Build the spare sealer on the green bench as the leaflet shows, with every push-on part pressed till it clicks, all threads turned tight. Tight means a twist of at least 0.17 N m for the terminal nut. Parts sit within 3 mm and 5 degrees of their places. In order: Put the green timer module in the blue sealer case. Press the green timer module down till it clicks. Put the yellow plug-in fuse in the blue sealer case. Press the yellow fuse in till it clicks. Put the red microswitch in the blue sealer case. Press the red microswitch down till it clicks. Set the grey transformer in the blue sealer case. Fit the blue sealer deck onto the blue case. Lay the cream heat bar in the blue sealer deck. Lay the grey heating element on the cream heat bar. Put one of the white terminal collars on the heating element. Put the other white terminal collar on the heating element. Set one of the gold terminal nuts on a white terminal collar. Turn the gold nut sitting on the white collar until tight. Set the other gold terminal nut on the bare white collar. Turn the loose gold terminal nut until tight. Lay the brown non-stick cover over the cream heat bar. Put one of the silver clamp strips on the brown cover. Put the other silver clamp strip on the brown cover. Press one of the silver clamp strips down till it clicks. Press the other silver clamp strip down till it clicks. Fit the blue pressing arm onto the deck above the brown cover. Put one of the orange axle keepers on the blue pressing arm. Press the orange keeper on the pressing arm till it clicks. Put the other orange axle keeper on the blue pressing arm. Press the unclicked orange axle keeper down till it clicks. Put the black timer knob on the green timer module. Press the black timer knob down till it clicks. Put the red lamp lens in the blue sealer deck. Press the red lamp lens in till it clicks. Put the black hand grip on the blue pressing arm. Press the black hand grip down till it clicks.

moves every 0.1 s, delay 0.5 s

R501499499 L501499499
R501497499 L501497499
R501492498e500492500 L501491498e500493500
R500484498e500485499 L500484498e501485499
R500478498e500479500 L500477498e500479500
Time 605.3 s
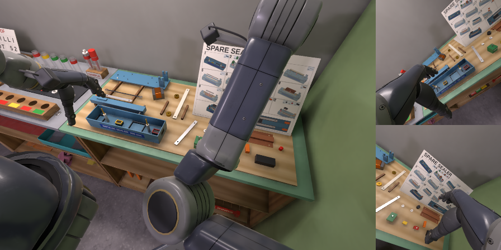C550 R534574338500600500535500594096t515488623i521606624m504606625r487607622l472604602e494575269 L427585337500600500465500406096t515512623i521394624m504394625r487393622l472396602e385591273 E520550

R501474498e500476502 L501473498e499475502
R501474499e500476502 L501474499e499476502
R501478499e500479500 L501478499e500479500
R501479499e500480500 L500479499e500480500
R500480498e500481500 L500480499e500481500
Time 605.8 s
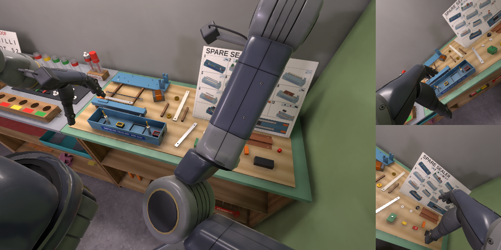C550 R534574338500600500535500594096t515488623i521606624m504606625r487607622l472604602e494576269 L427584336500600500465500406096t515512623i521394624m504394625r487393622l472396602e385592273 E520550

R500481498e500481500 L501481498e500482500
R501482498e500482500 L501482498e501483499
R501481499e500481500 L500481499e501482499
R501484499e500483498 L501483499e502484498
R501490498e499489498 L501490498e502490497
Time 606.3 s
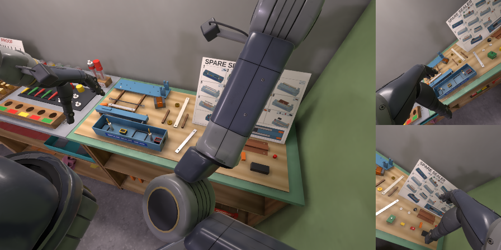C550 R534573339500600500535500594096t515488623i521606624m504606625r487607622l472604602e494575269 L427583337500600500465500406096t515512623i521394624m504394625r487393622l472396602e385591274 E520550

R501497498
hold
R500499499
hold
hold
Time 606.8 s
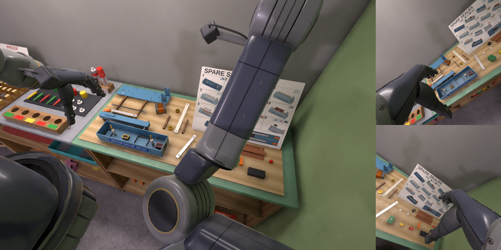C550 R534574338500600500535500594096t515488623i521606624m504606625r487607622l472604602e494576269 L427585337500600500465500406096t515512623i521394624m504394625r487393622l472396602e385592274 E520550

Lm500501500
Li498500500m500515500r500508501l500501501
Li496500500m500547485r500538496l502520507
Li495500500m501556465r502563471l505552499
Li496500500m502544453r502555450l507563472
Lm502519463r502529451l505543453
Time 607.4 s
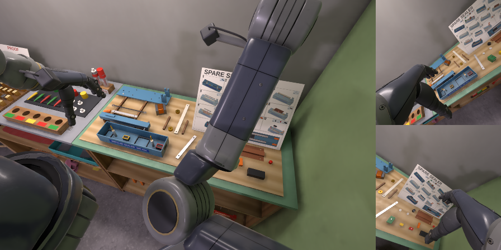C550 R534575338500600500535500594096t515488623i521606624m504606625r487607622l472604602e494575269 L427585336500600500465500406096t515512623i521394624m504394625r487393622l472396602e385591273 E520550

Lr501506474l502516460
Ll500500483
Lr501500498l501500497
L507505499t500492501i500513501m500500499r500500496l501499497
L518515500t500488501i500517501
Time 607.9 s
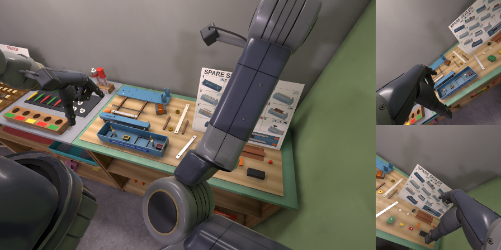C550 R534575338500600500535500594096t515488623i521606624m504606625r487607622l472604602e494575269 L427585336500600500465500406073t515512623i516395624m505454586r489459585l478456591e385591273 E520550

L529524502t500487501i500515501
L536530502500499500500t500487500i500513500l500500499
L540533502t500487500i500507500
L541533502501499500500t500487500i500505500e515520507
L540533502501499500500t500495500i500505500e515518507
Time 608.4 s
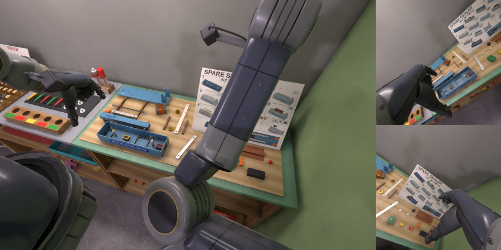C550 R534575338500600500535500594096t515488623i521606624m504606625r487607622l472604602e494575269 L429587337500600500465500406064t515508624i515402625m506456575r490460568l479461562e386592273 E520550

L540534502t500496500
L540534502t500502500i499500500
L540534502500499500500t501488499i501512499m500500499r500499499l500500499
L540534502t500498500i500501500m500501500r500499500
L540534502501499500500t500489499i501512499m500500499r500500499e520514508
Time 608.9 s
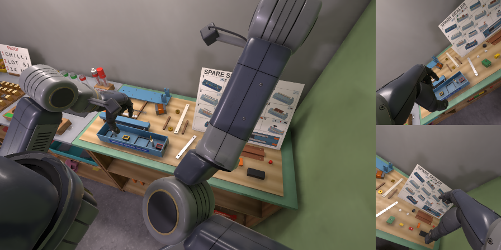C550 R534575338500600500535500594096t515488623i521606624m504606625r487607622l472604602e493575269 L449604338500600500466500406036t515488624i515418625m506456574r490460566l479461560e393602277 E520550

L540533502t499503500i499495500m500500501r500500501l501500500
L540533502501499500500
L540534502
L539534503
L539534503500499500500e524509510
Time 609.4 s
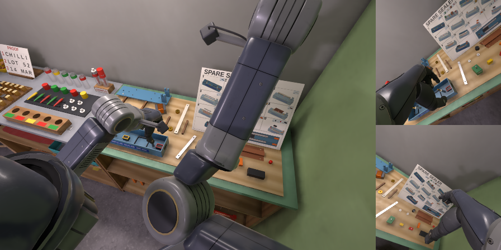C550 R534574338500600500535500594096t515488623i521606624m504606625r487607622l472604602e493575269 L471624340500600499467499405026t516482624i516426625m506457574r490460566l478461559e404613282 E520550

L540534502e524508511
L536530502e523507509
L528524502501499499500e519505507
L518515501
hold
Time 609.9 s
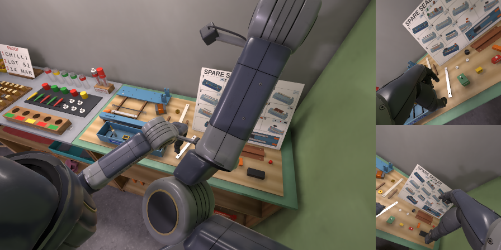C550 R534574338500600500535500594096t515488623i521606624m504606625r487607622l472604602e493575269 L493643342500600500469500405030t515484624i515422625m506456575r490460566l479461559e416620287 E520550

L502500499
hold
L500499499
hold
hold
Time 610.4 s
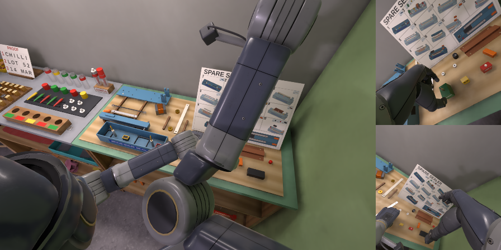C550 R533574338500600500535500594096t515488623i521606624m504606625r487607622l472604602e493575269 L507656343500600500470500405030t515484624i515422625m506456575r490460566l479461559e427623291 E520550

L500498498
hold
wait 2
L501508499
L501515500500500501500
L500515499
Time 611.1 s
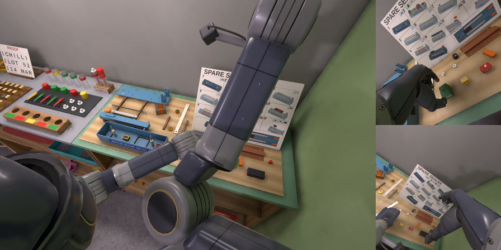C550 R533574338500600500535500594096t515488623i521606624m504606625r487607622l472604602e493575269 L507656343500600500470500405030t515484624i515422625m506456575r490460566l479461559e427623291 E520550

L500510499
L500505499
hold
hold
hold
Lt500494500i500505500
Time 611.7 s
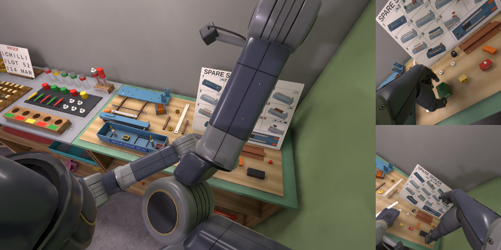C550 R533574338500600500535500594096t515488623i521606624m504606625r487607622l472604602e493575269 L508661343499600500470500405030t515484624i515422625m506456575r490460566l479461559e427624289 E520550

hold
hold
Lt500496500i500504500
Lt500497500i500504500
Lt500497500
Lt500501500i500499500
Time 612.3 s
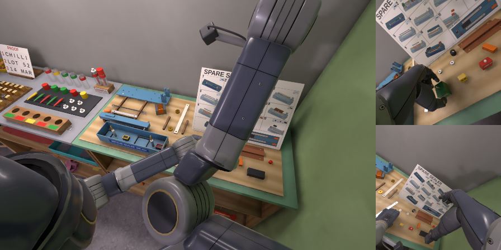C550 R533574338500600500535500594096t515488623i521606624m504606625r487607622l472604602e493575269 L507662343500600500470500405027t515482624i515424625m506456575r490460566l479461559e427624288 E520550

Lt501496499i501504499m500500499r500500499
Lt501490498i501510498m500500497r500500497l500500498
Lt501486497i501514497
L501494499m500500497r500500497l501500497
L500484500t501487497m500500497r500500497
L495476508m500500497l501499498
L487473521m500500497r500500497l500500498e491487518
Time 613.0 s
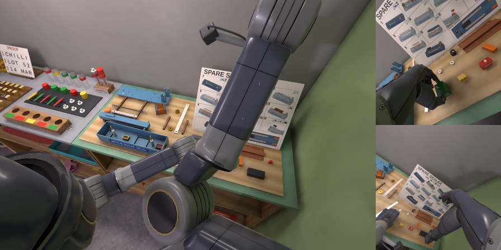C550 R533574338500600500535500594096t515488623i521606624m504606625r487607622l472604602e493575269 L507662343500600500470500405019t515477624i515429625m506456574r490460566l479461559e427624288 E520550

L480474531m500500497l500500498e487483520
L475475537i502513497m500500497r500500497l500500498e486482518
L470478537e484484513
L464481534m500500497r500499497l500499498e482486507
L459486529e480488499
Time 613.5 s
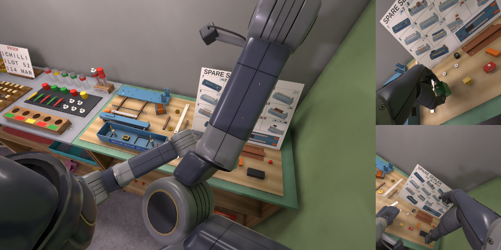C550 R533574338500600500535500594096t515488623i521606624m504606625r487607622l472604602e493575269 L506655346500600500470500405018t515476624i515430625m506456569r490460562l479460556e427623291 E520550

L455490525e479490494
L452494521t500487497m500499498r500499499l500499499e479492490
L450497518e479494487
L449498516e481494486
L449499515r499498499e483494488
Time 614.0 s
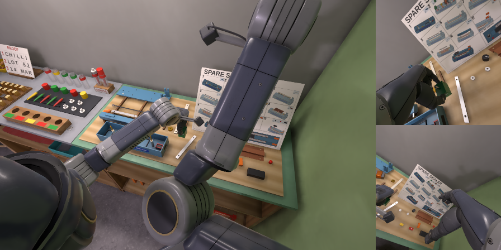C550 R533574338500600500535500594096t515488623i521606624m504606625r487607622l472604602e493575268 L489643366500600500470500405018t515476624i515430625m506456565r490460558l479460553e419614299 E520550

L450499514e484493490
L450499514e486491492
L449498515e488490495
L449499515e489490497
L450499514e490490499
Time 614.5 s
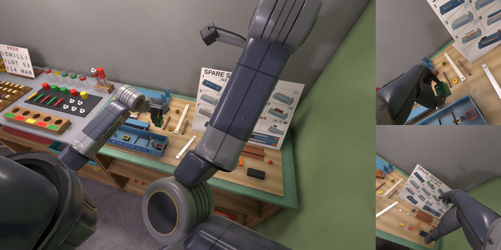C550 R534575338500600500535500594096t515488623i521606624m504606625r487607622l472604602e493575268 L462642377500600500470500405018t514476624i515430625m506455563r490459556l478458551e408610293 E520550

L449498514e492489502
L449500509e493490501
L451503503501499500500e493493497
L456505492
L464509477
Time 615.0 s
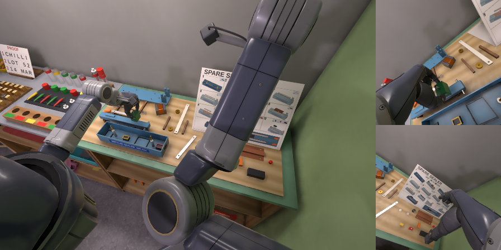C550 R534575338500600500535500594096t515488623i521606624m504606625r487607622l472604602e493575269 L434642386500600500470500405018t514476624i515430625m506455563r490457556l478458551e401605289 E520550

L475511469
L486510469
L495506477
L499502489
L501500497
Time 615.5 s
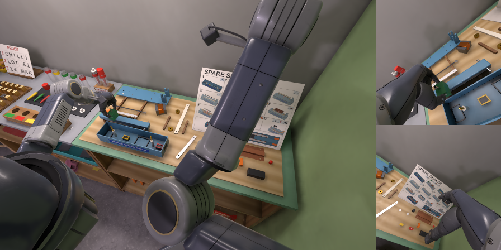C550 R534575338500600499535500594096t515488623i521606624m504606625r487607622l472604602e494575268 L408644387500600501471501404018t514476624i515430625m506455563r490457556l478458551e396602287 E520550

hold
hold
hold
hold
L501498498
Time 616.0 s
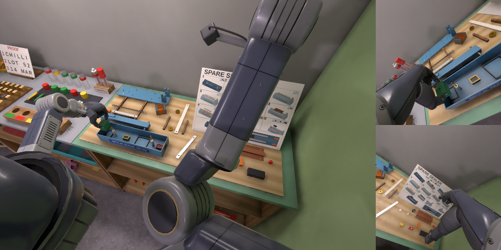C550 R534575338500600500535500594096t515488623i521606624m504606625r487607622l472604602e494575269 L402648377500600501471501404018t514476624i515430625m506455563r490457556l478458551e396607275 E520550

hold
L501499498
hold
hold
L500505499499500500500
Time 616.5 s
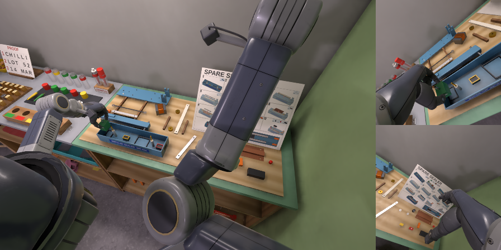C550 R534575338500600500535500594096t515488623i521606624m504606625r487607622l472604602e494575269 L402648376500600501471500404018t514476624i515430625m506455563r490457556l478458551e396607275 E520550

L500512499e500500502
L501515499
L500514499500500499500
L500514499499500499500t502487497
L500512499499499500500
L501508499
L501504498
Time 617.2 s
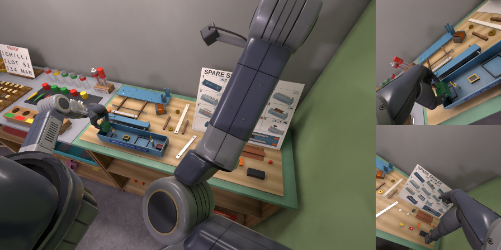C550 R534574338500600500535500594096t515488623i521606624m504606625r487607622l472604602e494575269 L402651376500600499471499404018t514476624i515430625m506455563r490457556l478458551e396607276 E520550

L501501498
hold
L500500499
hold
Lt501490498i501510498
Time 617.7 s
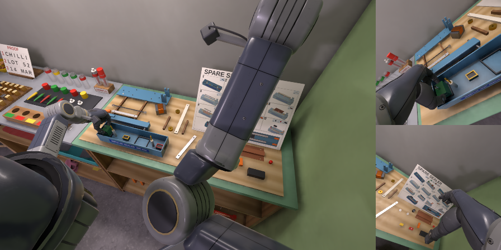C550 R534574338500600500535500594096t515488623i521606624m504606625r487607622l472604602e494575269 L402658376501600498471498404018t515476624i515430625m506455563r490457556l478458551e398609276 E520550

Lt500497500i500503500
L501499498t500501500i500499500
Lt500502500i500498500
L500499499t500502500i500498500
hold
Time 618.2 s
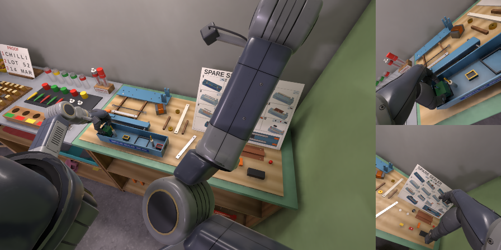C550 R534574338500600500535500594096t515488623i521606624m504606625r487607622l472604602e494575269 L402658376501600498471498404018t515476624i515430625m506455563r490457556l478458551e398610276 E520550

hold
Lt500502500m500501502r500501502l500500501
L501497499m500501506r500502504
L501490499t500502500i500499500m500500507r500501503l501502505
L501483498501501500500m500499507r500501506l500501503
L500478498502501501500t500501500m500500506l501503504
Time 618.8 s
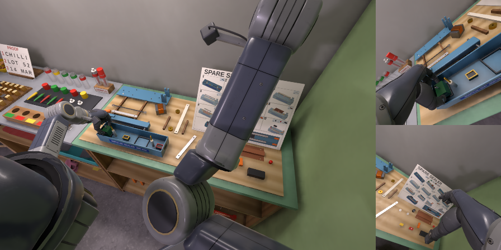C550 R534574338500600500535500594096t515488623i521606624m504606625r487607622l472604602e494575269 L402658376501600498471498404022t515478624i515427625m506455563r490457556l478458551e398610276 E520550

L500478499r500500504l501502503
L501486499m500501503r500500502l501501504
Lr500500502
L501499499
hold
Lr500501501
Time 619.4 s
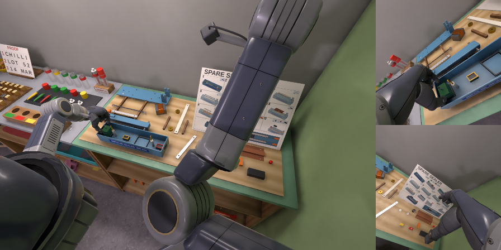C550 R534574338500600500535500594096t515488623i521606624m504606625r487607622l472604602e494575269 L402652376500600499471499404024t514480624i515426625m506456571r490459562l478460555e397608275 E520550

hold
Lt500492500i500508500
Lt501489500i501511500
Lt501489500i501511500
Lt501500500i500502500
Lt500496499i500506499m500500499r500499499l500500499
Lt500498500i500503500m500499500r500499500l501500500
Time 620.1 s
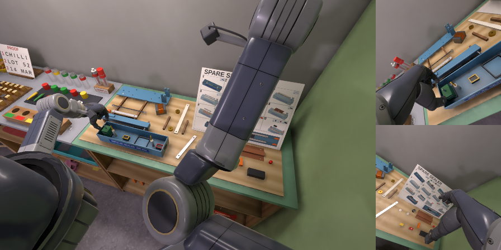C550 R534574338500600500535500594096t515488623i521606624m504606625r487607622l472604602e494575269 L402649376500600500471500404024t514480624i515426625m506457574r490460566l479461559e396607276 E520550

Lt499497500l500500501
Lt500498501m500500501r500500501l500500501
Lt500498499i500503499r500501500
Lt501492498i501509498m500500498r500500498l500500498
L501502499t500498500i500502500m499500500r500500499l501500500
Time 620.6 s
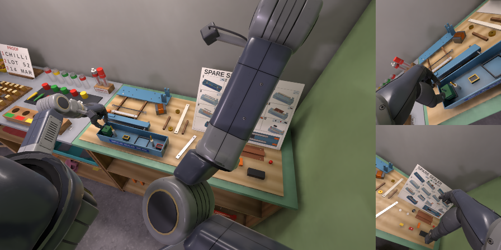C550 R534574338500600500535500594096t515488623i521606624m504606625r487607622l472604602e494575269 L402649376500600500471500404010t515472624i515436625m506457574r490460566l479461559e396607276 E520550

L501508499501501500500t500495499i500504499m500500498r500500499l501500499e500500499
L501511498t499504501i499494501m500500501r500500501l500500501
L500510499
L500510499
L500508499
L500508498
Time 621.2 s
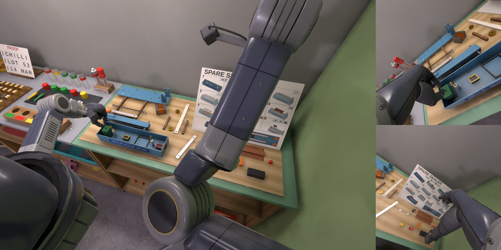C550 R534574338500600500535500594096t515488623i521606624m504606625r487607622l472604602e494575269 L402649376500600500471500404000t516464623i516445624m506456573r490460565l478461559e396608276 E520550

L500508497t500499500
L500509497t501494499i501505499m500500499r500500499l501500499
Lt501489497i502510497m500500497r500500497l501500497
L499508498t501486496i502513496
Lm500500497r500500497
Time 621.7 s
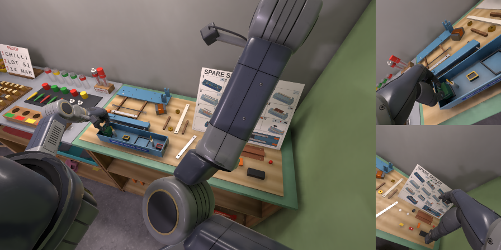C550 R534574338500600500535500594096t515488623i521606624m504606625r487607622l472604602e494575269 L402655376500600500470500405004t515467624i516439625m506456574r490460566l478461560e398609275 E520550

Lm500500497r500500497l501499497
L499507497t501492498m500500497
L498511497t501494498i501506498m500500497r500500497
L497513497t500496499i500504499m500500497r500499497l500500498
L499512497t500499500i500502500m500500497l500500498
